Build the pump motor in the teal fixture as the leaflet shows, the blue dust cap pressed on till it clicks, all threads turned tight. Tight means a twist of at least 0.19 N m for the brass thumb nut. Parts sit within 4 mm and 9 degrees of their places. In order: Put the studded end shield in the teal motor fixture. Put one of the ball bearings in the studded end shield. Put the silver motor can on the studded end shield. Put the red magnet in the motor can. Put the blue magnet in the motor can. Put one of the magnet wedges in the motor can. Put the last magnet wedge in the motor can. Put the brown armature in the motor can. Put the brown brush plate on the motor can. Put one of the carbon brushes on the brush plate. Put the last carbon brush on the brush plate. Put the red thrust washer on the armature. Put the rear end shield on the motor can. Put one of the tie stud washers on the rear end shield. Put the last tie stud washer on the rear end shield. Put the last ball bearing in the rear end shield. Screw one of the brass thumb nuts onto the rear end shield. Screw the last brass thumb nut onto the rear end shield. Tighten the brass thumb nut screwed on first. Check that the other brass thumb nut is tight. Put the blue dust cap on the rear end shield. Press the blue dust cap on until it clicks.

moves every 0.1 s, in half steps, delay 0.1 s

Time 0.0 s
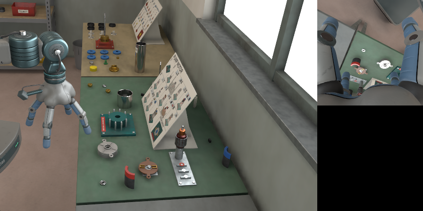C530 R434663487500600500513500599161t500407658i593500658m500593658r407500658e365607480

hold
R500496500
R500484500e500484500
R500466500e500466500
R500452500e500456500
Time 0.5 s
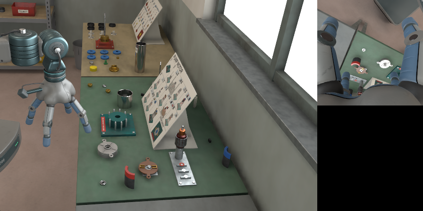C530 R434661487500600500513500599161t500407658i593500658m500593658r407500658e365606480

R500442500e497454500
R500442500e496454502
R500450500e499456502
R500454500e500456500
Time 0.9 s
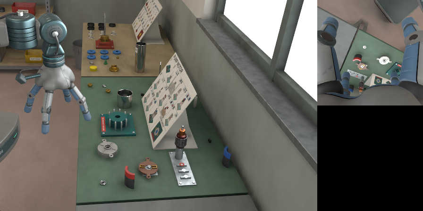C530 R434649486501600499513501599161t500407658i593500658m500593658r407500658e364596480

R500454500e503456500
R500456500e506456499
R500468500e506458499
R500484500e506476499
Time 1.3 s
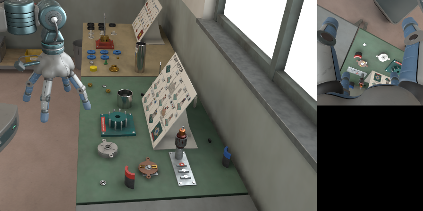C530 R434640487500600500513500599161t500407658i593500658m500593658r407500658e364586480

hold
hold
hold
hold
B500500501
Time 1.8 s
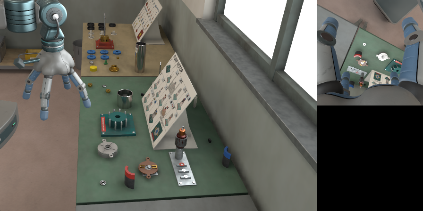C530 R434639487500600500513500599161t500407658i593500658m500593658r407500658e365583480

B500500507
B500500516
B500500527
B500500536
